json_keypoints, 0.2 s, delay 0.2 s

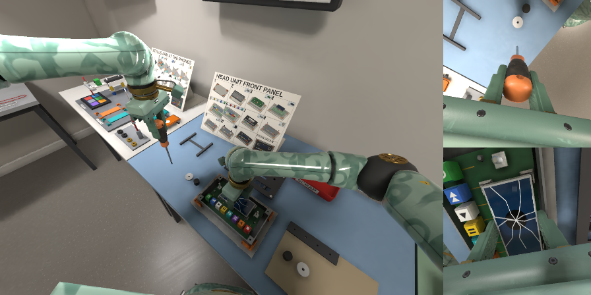R 401 -19 39, -1 0 -100, 83 -56 0, 57. L 498 237 252, 0 -1 -100, -98 21 0, 31. Base. Camera 140 8 572, 69 7 -72, 10 -100 0
{"right": {"points": [402.1, -19.2, 159.0, 369.4, 2.2, 39.1, 433.3, -41.1, 38.8]}, "left": {"points": [498.4, 237.4, 371.9, 473.2, 242.0, 251.9, 523.1, 231.5, 251.8]}, "base": [0.0, 0.0, 0.000]}

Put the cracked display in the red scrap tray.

{"right": {"points": [401.9, -19.2, 174.0, 373.3, -0.6, 54.2, 428.9, -38.3, 53.9]}, "left": {"points": [498.3, 237.4, 372.1, 488.3, 238.8, 252.1, 507.9, 234.7, 252.1]}, "base": [0.2, 0.1, 0.000]}
